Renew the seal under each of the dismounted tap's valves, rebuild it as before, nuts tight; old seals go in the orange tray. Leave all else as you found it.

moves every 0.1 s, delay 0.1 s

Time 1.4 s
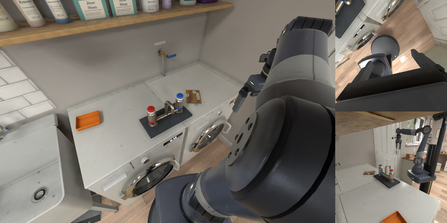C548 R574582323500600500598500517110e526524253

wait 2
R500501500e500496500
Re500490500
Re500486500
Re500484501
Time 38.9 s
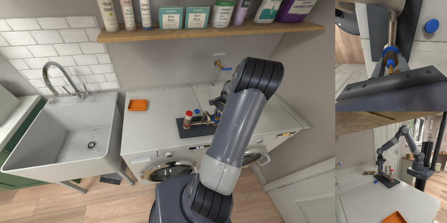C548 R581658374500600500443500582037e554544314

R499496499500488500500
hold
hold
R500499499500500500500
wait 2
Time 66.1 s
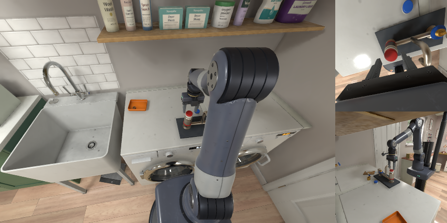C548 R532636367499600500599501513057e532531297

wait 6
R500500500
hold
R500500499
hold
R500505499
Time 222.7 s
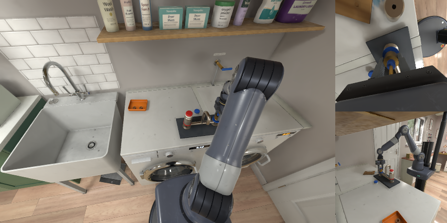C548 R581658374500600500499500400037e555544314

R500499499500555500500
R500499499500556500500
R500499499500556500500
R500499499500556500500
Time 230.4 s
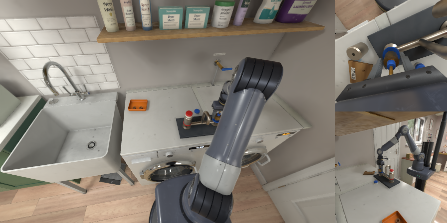C548 R581658374500600499401500485050e555545315

R500499500500443501500
R500500499500443501500
R500500499500444500500
R500499499501443500500
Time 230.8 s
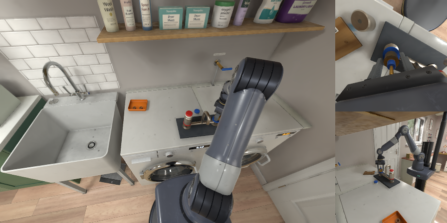C548 R581658374500600499446499416050e555545315

R499499500500443500500
R500500499500443500500
R500500499500443500500
R500499499500443500500
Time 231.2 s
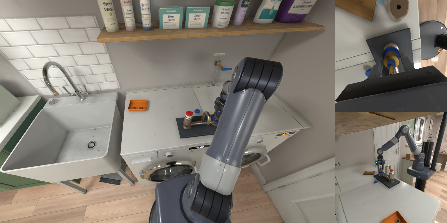C548 R580658374500600500528500404050e555544315

R500499500500444500500
R500499500500444500500
R500500499500443500500
R500500499500442500500
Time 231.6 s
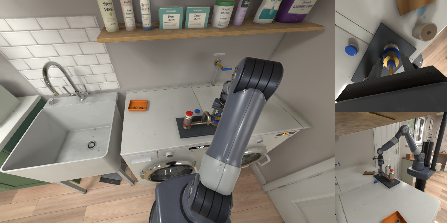C548 R581658374500600500591500458050e554544314

R500499499500443500500
R500499499500444500500
R500500499500443500500
R500500499500443500500
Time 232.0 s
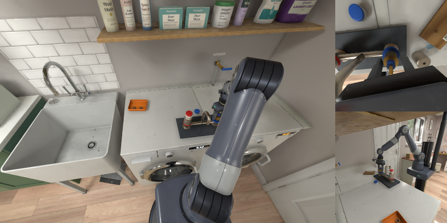C548 R581658374500600500591500542050e555544314

R500499500500443500500
R500499500500447500477
R500500499500466500500
hold
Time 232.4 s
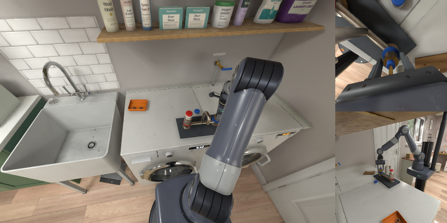C548 R581658374500600500530500595050e555545315

hold
hold
hold
R499499499500504500500
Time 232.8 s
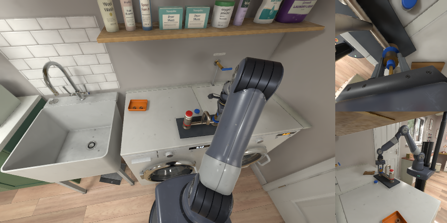C548 R581658374500600500520500598037e555545315

R499499499500523500500
R500499499500545500500
R500499499500555500500
R500499499500557499500
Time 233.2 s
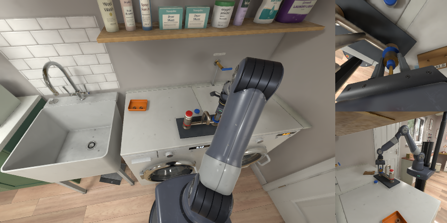C548 R581658374500600500560500580037e555544314

R500499499500557499500
R500499500500558500500
R500499500500557500500
R500499500500557500500
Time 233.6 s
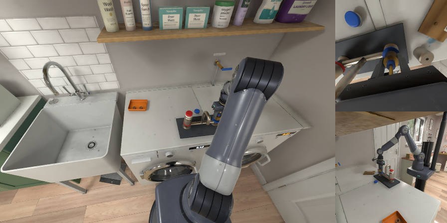C548 R581658374500600500600500506037e555544315

R500499500500557500500
R500499500500557500500
R500499499500556500500
R500499499500557500500
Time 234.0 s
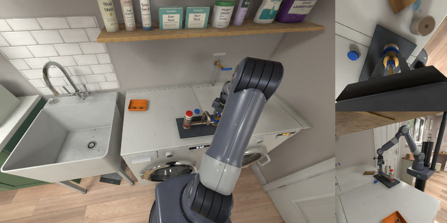C548 R580658374500600500570500429037e555544315

R500499499500558500500
R500499499500557500500
R500499499500557500500
R500499499500556500500
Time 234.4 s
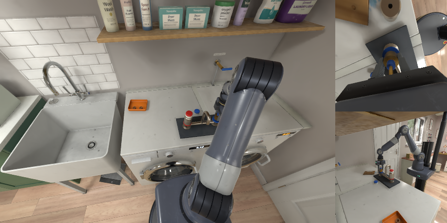C548 R580658374500600500492500400037e554544314

R500499499500556500500
R500499499500557500500
R500499499500558500500
R500499499500558500500
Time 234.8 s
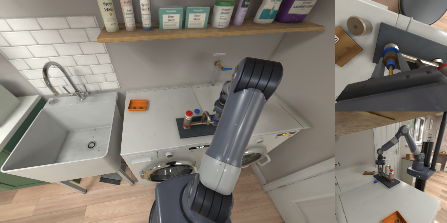C548 R580658374500600500420500441037e554545315

R500499499500557500500
R500499499500553500500
R500499499500533500500
R500499499500512500500
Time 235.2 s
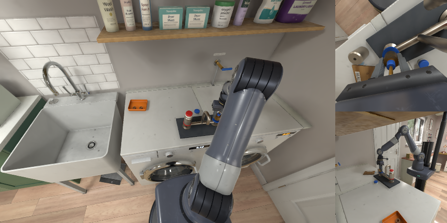C548 R580659374500600500401500516037e555545315

hold
hold
R500499499500499500513
hold
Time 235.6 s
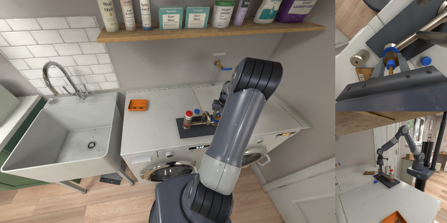C548 R581659374500600500402500520037e555545315

hold
hold
R500499499500497500500
R500499499500477500500
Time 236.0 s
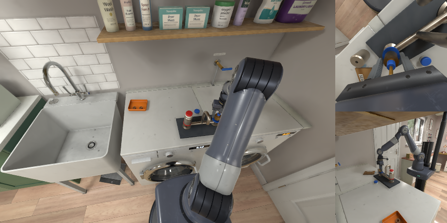C548 R581658374500600500402500519050e555545315

R500500499500456500500
R500500499500447500500
R499500499500445500500
R499499499500445501500
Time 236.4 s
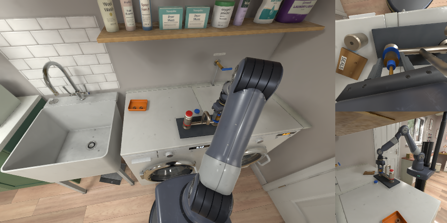C548 R581658374500600500410500457050e555545315

R500499499500444501500
R501499500500444500500
R500500500500444500500
R500500499500444500500
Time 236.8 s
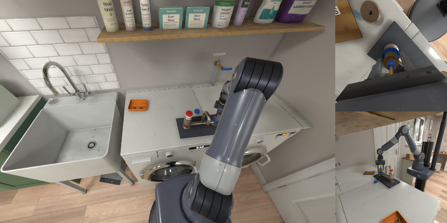C548 R581658374500600500472500404050e555545315

R500499499500445500500
R500499499500445500500
R500499499500445500500
R500500499500444500500
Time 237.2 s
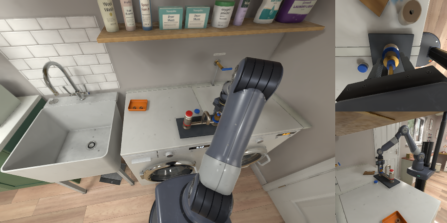C548 R581658374500600500552500415050e555545315

R500500500500443500500
R500500500500444500500
R500499499500445500500
R500499499500444500500
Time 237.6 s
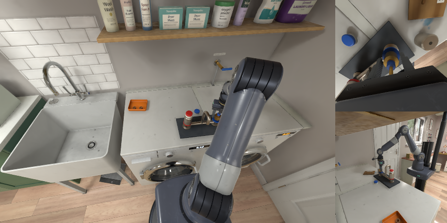C548 R581659374500600500598500483050e555545315

R500499499500445500500
R500499500500444500500
R500499499500448500477
R499500499500468500500
